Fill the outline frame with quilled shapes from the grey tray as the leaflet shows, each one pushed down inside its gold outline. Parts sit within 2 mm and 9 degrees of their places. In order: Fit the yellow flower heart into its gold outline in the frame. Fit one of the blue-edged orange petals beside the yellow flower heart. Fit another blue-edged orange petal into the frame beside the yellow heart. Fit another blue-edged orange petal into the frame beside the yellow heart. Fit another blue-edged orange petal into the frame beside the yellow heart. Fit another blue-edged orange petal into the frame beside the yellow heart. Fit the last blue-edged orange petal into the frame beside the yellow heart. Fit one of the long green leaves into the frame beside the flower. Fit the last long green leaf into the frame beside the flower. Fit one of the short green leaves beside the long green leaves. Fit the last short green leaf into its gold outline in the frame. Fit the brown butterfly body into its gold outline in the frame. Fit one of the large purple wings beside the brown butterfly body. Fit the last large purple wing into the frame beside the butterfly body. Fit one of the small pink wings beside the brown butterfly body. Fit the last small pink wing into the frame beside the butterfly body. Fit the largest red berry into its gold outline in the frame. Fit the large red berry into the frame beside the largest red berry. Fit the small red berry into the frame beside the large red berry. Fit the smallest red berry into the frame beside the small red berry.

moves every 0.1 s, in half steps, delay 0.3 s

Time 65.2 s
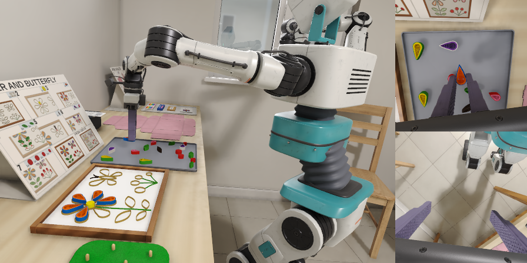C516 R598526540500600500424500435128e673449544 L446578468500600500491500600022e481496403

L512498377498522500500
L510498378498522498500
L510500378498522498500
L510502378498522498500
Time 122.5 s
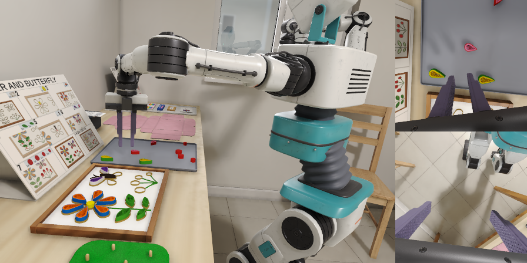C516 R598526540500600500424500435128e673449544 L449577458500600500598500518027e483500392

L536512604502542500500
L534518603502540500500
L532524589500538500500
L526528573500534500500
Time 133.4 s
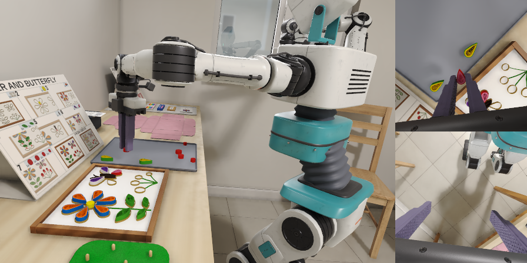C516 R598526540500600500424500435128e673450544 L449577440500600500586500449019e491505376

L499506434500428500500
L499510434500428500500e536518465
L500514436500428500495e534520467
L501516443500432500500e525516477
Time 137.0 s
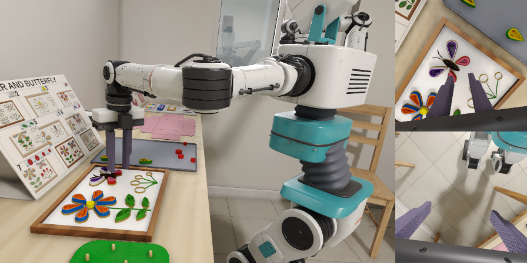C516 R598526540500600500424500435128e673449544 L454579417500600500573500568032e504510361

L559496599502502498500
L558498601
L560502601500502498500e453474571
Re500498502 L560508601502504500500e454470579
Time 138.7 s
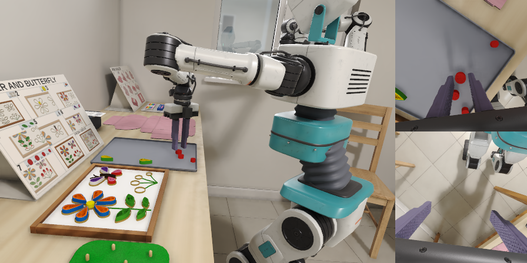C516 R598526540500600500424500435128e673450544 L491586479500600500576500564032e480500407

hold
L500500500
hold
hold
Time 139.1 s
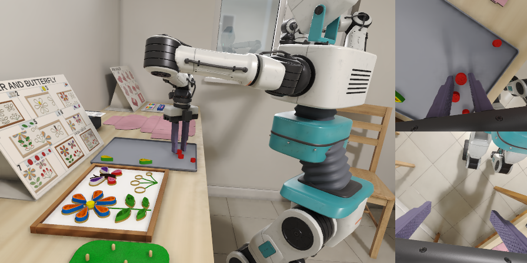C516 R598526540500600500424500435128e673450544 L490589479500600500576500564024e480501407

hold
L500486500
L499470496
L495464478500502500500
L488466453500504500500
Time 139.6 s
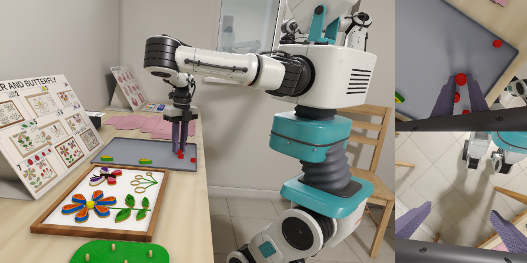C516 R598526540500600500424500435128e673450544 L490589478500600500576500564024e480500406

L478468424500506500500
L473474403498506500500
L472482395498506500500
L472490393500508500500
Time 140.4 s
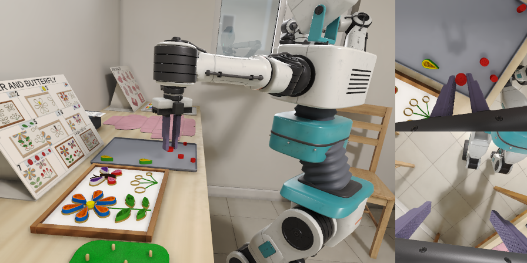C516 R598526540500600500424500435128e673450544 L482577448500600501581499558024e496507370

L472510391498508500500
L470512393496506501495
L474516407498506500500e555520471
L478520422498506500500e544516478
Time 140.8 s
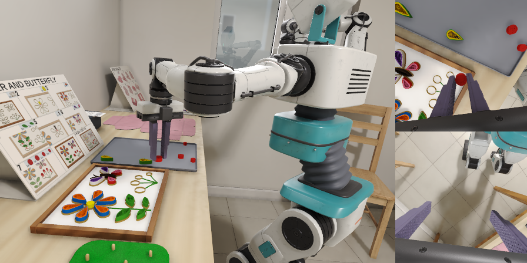C516 R598526540500600500424500435128e673449544 L476577424500600501584499554024e513515355

L485520444498504500500e527510488
L491516465498504500500
L496510484
hold
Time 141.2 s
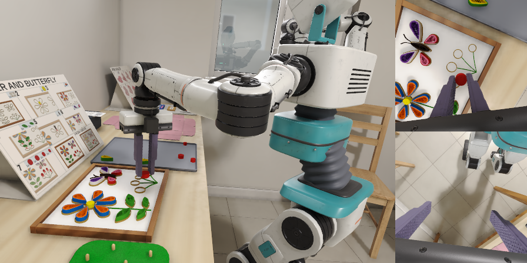C516 R598527540500600500424500435128e673450544 L470581404500600501587499550024e523518350

hold
hold
L500506500
L500514500
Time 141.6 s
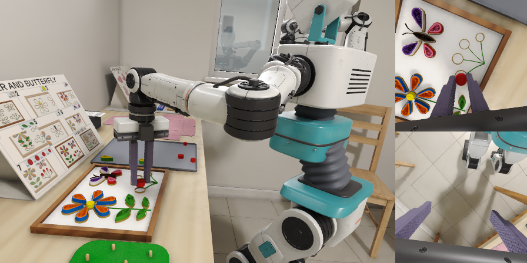C516 R598526540500600500424500435128e673449544 L469583401500600500587500549024e524518349

L500516500
L500516500
L500514500
L500512500
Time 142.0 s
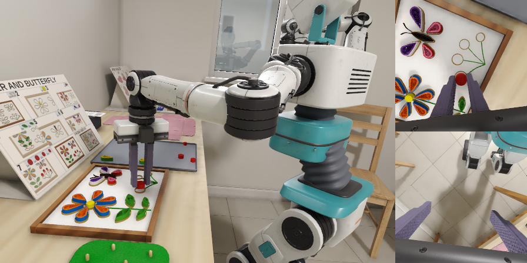C516 R598526540500600500424500435128e673449544 L469585401500600500587500549024e524518349

L500508500
hold
hold
L500504500500500500510
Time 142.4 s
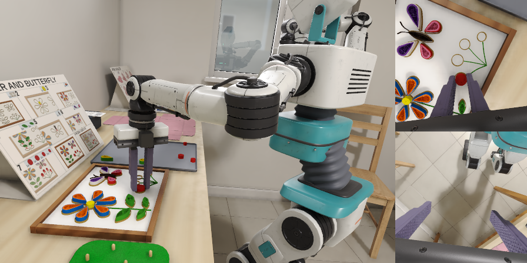C516 R598526540500600500424500435128e673449544 L469587401500600500587500549024e524518349

L500504500500500500508
hold
hold
hold
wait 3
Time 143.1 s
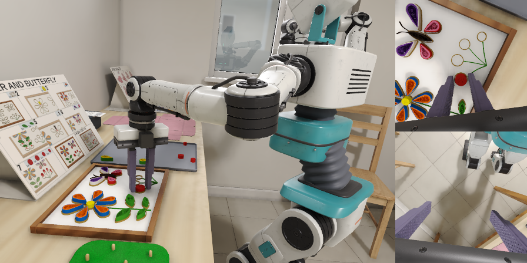C516 R598526540500600500424500435128e673449544 L469588401500600500587500549032e524518349

L500484500
L501468504500500500497
L509464525e489502506
L517466552500502500500e474500514
L526472579e456490522
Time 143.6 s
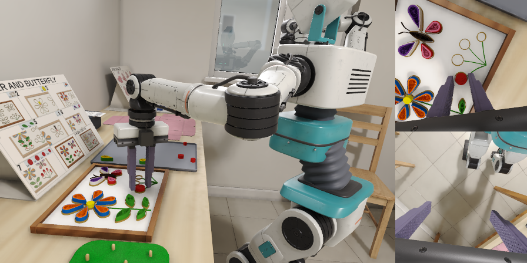C516 R598526540500600500424500435128e673449544 L470584401500600500587500549032e524518349

L535478600500502498500e440484532
L541484610500504498500
L541490612502504500500
L541500614502504500500
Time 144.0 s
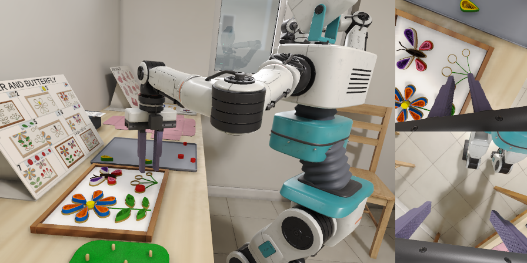C516 R598526540500600500424500435128e673449544 L475578418500600500588500548029e514516354

L541506614502504500500
L539512612
L539516610502504498500
L535524596
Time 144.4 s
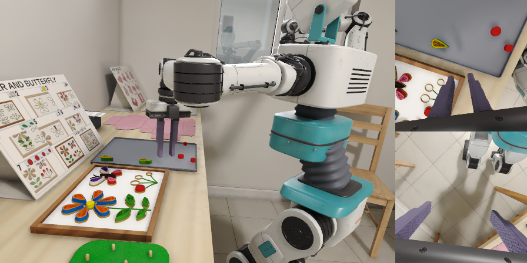C516 R598526540500600500424500435128e673449544 L484577442499600499589501545029e497507369

L526530579502502500500
L517530554504502499500e478488561
L510526531504502499500
L504514516
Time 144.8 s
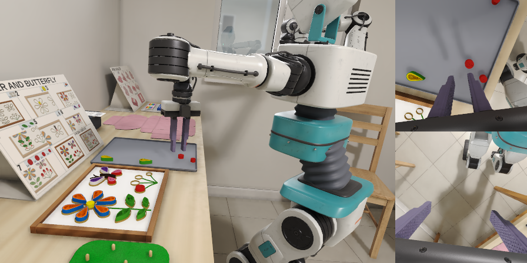C516 R598526540500600500424500435128e673449544 L492582463500600499590501543029e484501391

hold
hold
hold
L498510498
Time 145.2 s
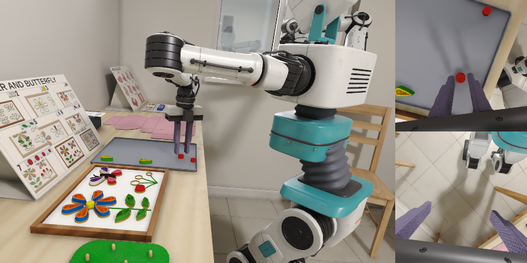C516 R598526540500600500424500435128e673449544 L494586468500600500591500542029e482500396

L497520496500500500490
L499516496
hold
hold
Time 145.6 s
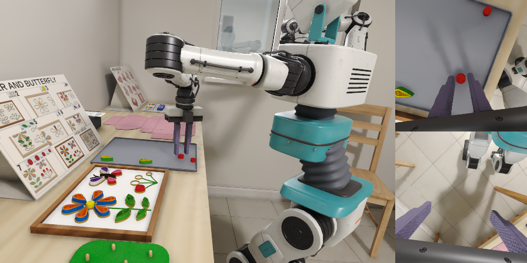C516 R598526540500600500424500435128e673449544 L493588467500600500591500542029e482501396

hold
hold
hold
hold
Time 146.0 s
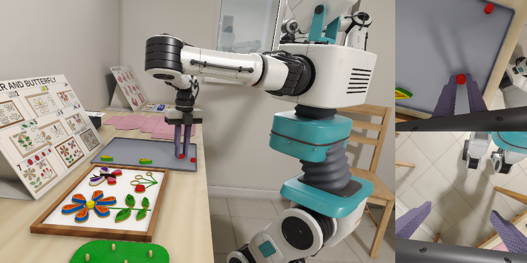C516 R598526540500600500424500435128e673449544 L493589467500600500591500542021e482501396

L500486500
L498470498
L489464481500502500500
L479464460500504500500
L467468434500506500500
L459474415498508500500
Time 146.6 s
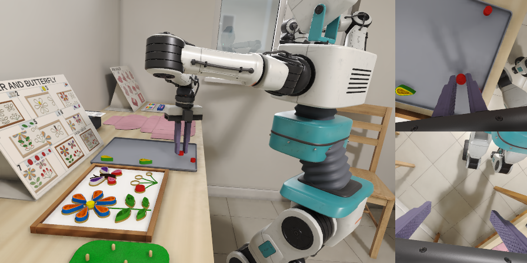C516 R598526540500600500424500435128e673449544 L492584466500600500591500542021e483500392

L454482407498508500500
L451490405500508500500
L449496404498508500500
L451500402498508500500e559536442
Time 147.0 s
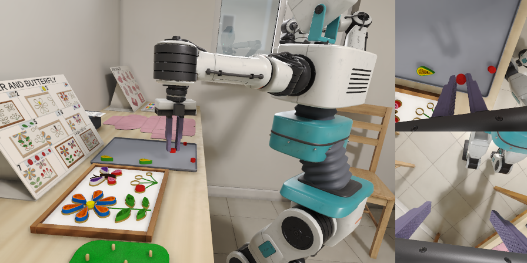C516 R598526540500600500424500435128e673449544 L484578448500600501593500537021e493505374

L451506404498508500500e556536450
L452512407498508500495e549530461
L457516417498508500500e541518471
L465520432498508500500
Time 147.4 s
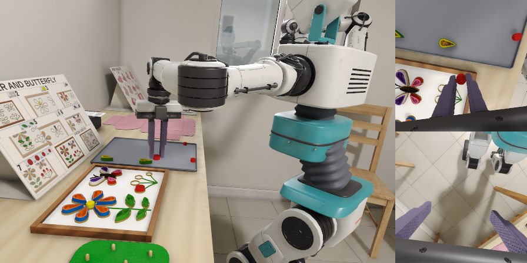C516 R598526540500600500424500435128e673449544 L473577427501600501595499531021e506513359

L476520453498506502500
L484518472498504502500
L492510487
L497504496
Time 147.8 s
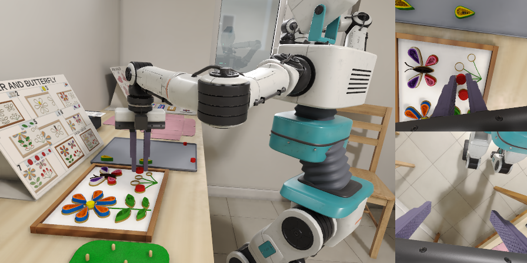C516 R598526540500600500424500435128e673449544 L465582412501600501597499525020e514516354

hold
hold
L500508500
L500516498
L502516498
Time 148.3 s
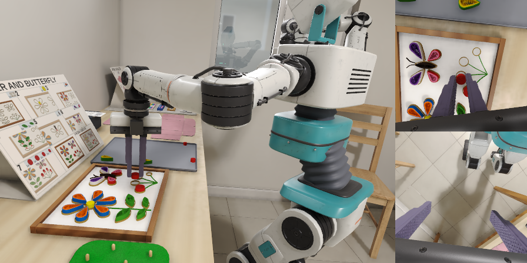C516 R598526540500600500424500435128e673449544 L464583410500600500597500525020e514516354

L500514500
L500514500
L500512500
L500508500
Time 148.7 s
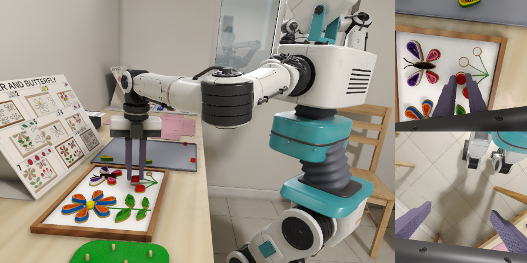C516 R598526540500600500424500435128e673449544 L464586410500600500597500525020e514515354

hold
L500504500
hold
L500504500500500500510
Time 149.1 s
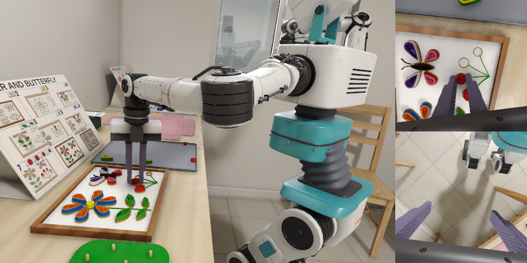C516 R598526540500600500424500435128e673449544 L464588410500600500597500525020e514515354

L500504500500500500508
hold
hold
hold
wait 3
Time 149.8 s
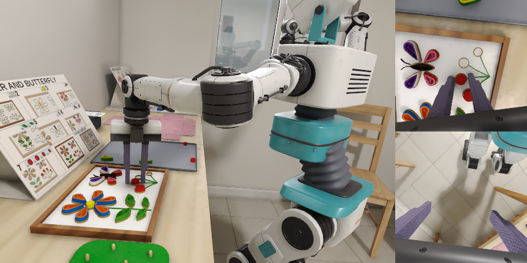C516 R598526540500600500424500435128e673449544 L464588410500600500597500525028e514515354

L500484500
L503468504500500500497
L514464518500504500500e500506500
L529466539500506500500e491506507
L546472561500510500500
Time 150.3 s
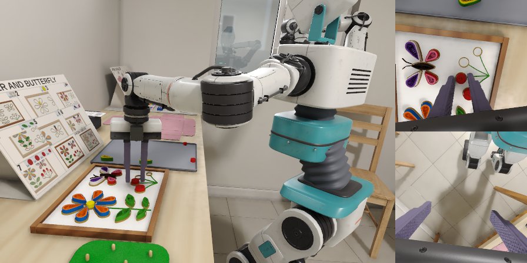C516 R598526540500600500424500435128e673449544 L464585410500600500597500525025e514515354

L563478579500514498500
L570484586500516498500
L568492588500516500500
L568500588502516500500
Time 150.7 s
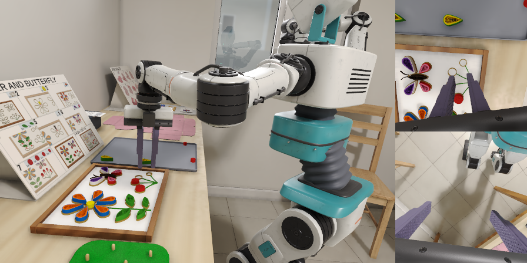C516 R598526540500600500424500435128e673449544 L474578423500600500599500517025e510514357

L568504586502516498500
L568510586502514498500
L568518586502514498500
L560526575502514498500e449472585
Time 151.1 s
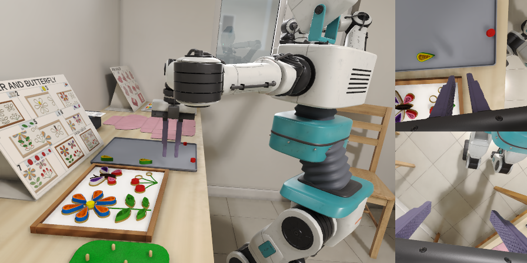C516 R598526540500600500424500435128e673449544 L489577442499600500600501505025e498508367

L548530560502514500500
L529528541502510500500
L517524524502506498500
L506514511502504500500
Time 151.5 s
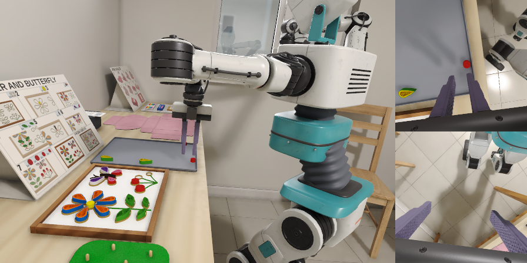C516 R598527540500600500424500435128e673449544 L503583458500600499600500494025e486502386

hold
hold
hold
L500512498
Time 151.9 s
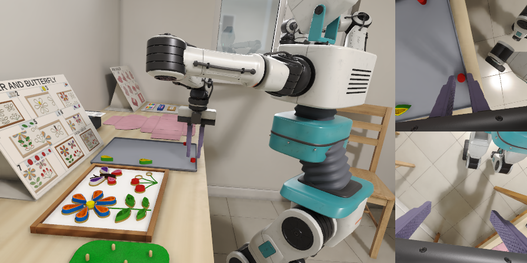C516 R598526540500600500424500435128e673449544 L505586461500600500600500491025e484501391

L500520498500500500490
L500514498
hold
hold
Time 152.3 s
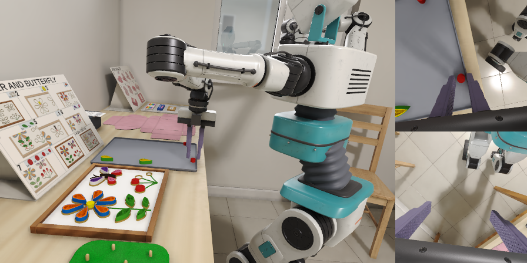C516 R598526540500600500424500435128e673449544 L505588461500600500600500491025e484502391

L500500500
hold
hold
hold
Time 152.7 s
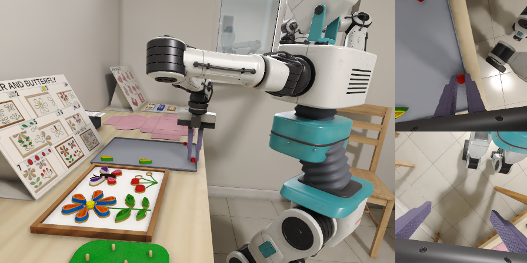C516 R598526540500600500424500435128e673449544 L505589461500600500600500491017e484502391

L500486500
L498470498
L484462484500498500500
L465460464
L444466441500498500500
L427474423500496500500
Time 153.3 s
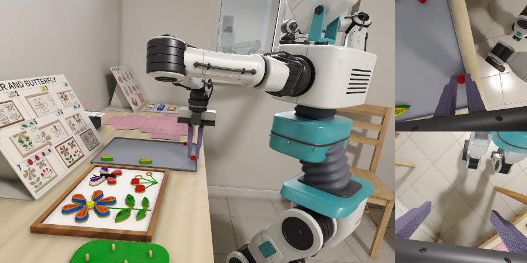C516 R598526540500600500424500435128e673449544 L504584460500600500600500491017e485502388

L418484416500494500500
L416494414498496500500
L418502412496496501500e552530447
L418508414498496500495e543526460
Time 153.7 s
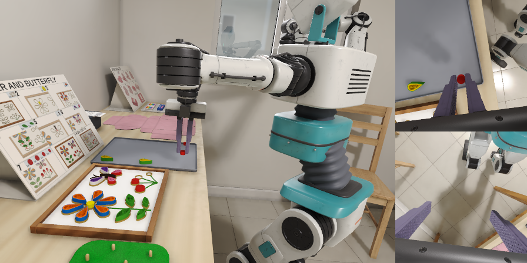C516 R598526540500600500424500435128e673450544 L491577446500600501600500494017e497508368

L428516425498496500500e531516474
L439522437498496502495e520510485
L456524457e511504492
L474522473498498502500e507504495
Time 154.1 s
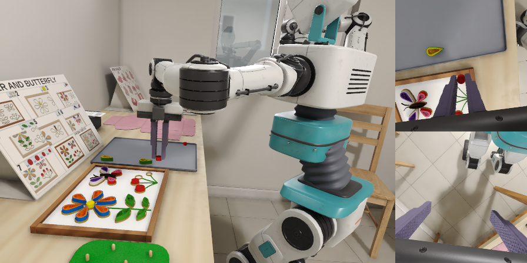C516 R598526540500600500424500435128e673450544 L473578427501600501600499497017e507513359

L488512487
hold
hold
L500500500
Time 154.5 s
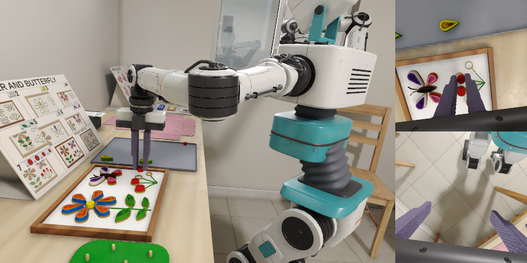C516 R598526540500600500424500435128e673449544 L465583419500600500600500499017e509514358

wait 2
L500508500
L500516498
L500518498
L500514500
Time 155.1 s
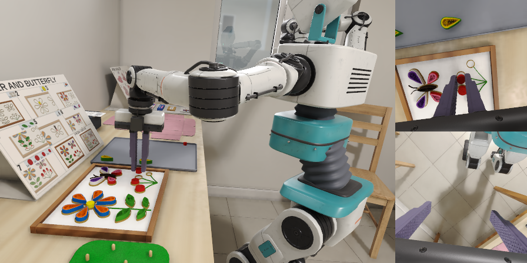C516 R598526540500600500424500435128e673449544 L465583419500600500600500499017e509514358

L500512500
L500512500
L500508500
hold
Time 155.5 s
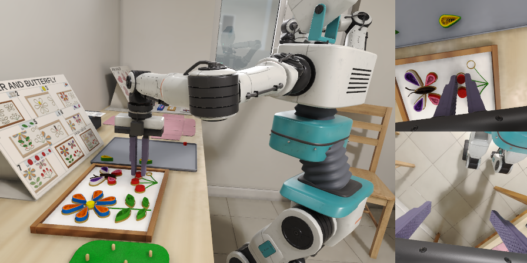C516 R598526540500600500424500435128e673449544 L465587419500600500600500499017e508513358

hold
L500506500500500500510
L500506500500500500508
hold
hold
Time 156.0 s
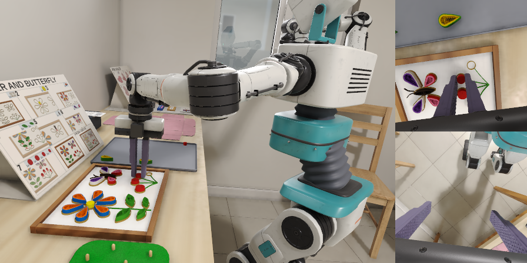C516 R598526540500600500424500435128e673449544 L465587419500600500600500499017e508513358

hold
hold
hold
hold
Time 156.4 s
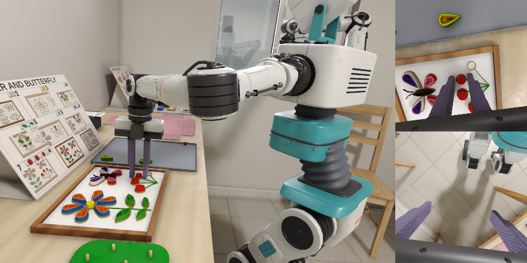C516 R598526540500600500424500435128e673449544 L465588419500600500600500499025e508513358

L500484500
L501468504500500500497
L507466523
L516470548
L528474575500502498500
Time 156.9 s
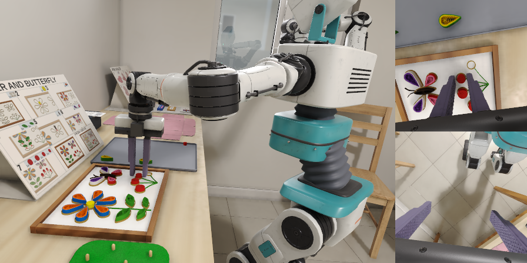C516 R598526540500600500424500435128e673449544 L465585419500600500600500499022e508513358

L534478594500504500500
L538484604
L538490604500502500500
L538494604502502498500
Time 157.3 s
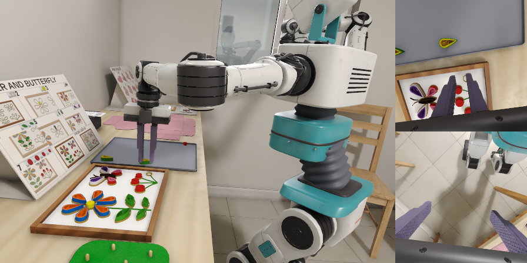C516 R598526540500600500424500435128e673449544 L470579434500600500600500498022e500509365

L538496604502504498500
L538498604e456466593
L538502604502502500500e463466602
L536504604e471472603
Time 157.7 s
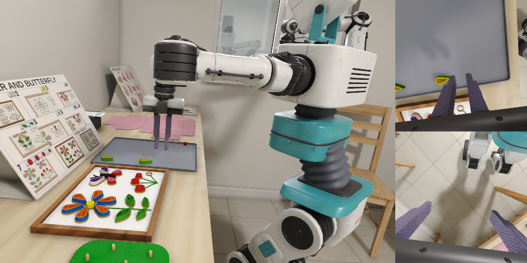C516 R598526540500600500424500435128e673449544 L479577458500600499600500495022e487502384

L538508602502504500500
L538514602
L535518600502502500500
L532522589502502500500
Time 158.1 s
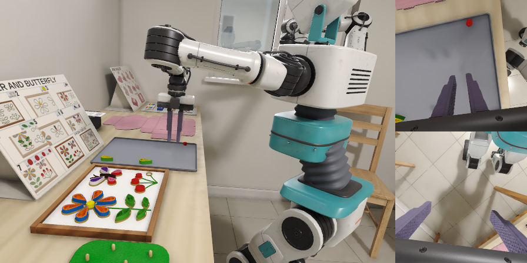C516 R598526540500600500424500435128e673449544 L487578481500600499600500494022e480495408

L526526573502502500500
L517524550
L510522529502502502500
L504512512
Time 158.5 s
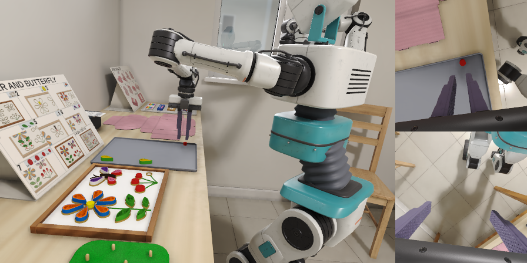C516 R598526540500600500424500435128e673449544 L495583500501600499600499492022e480496430

L500504502
L498500500
hold
L500502500e500496500
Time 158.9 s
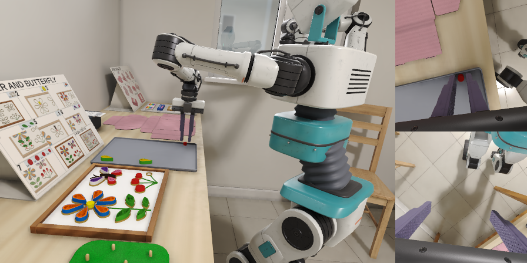C516 R598526540500600500424500435128e673449544 L496586504500600500600500491022e481497434

L500512498e500498500
L500520498
L500514498
hold
L500500500
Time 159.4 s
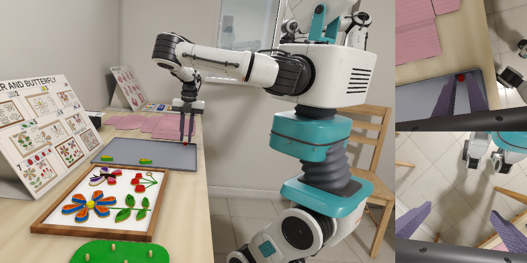C516 R598527540500600500424500435128e673449544 L496588504500600500600500491022e481498434

L500500500500500500490
hold
hold
hold
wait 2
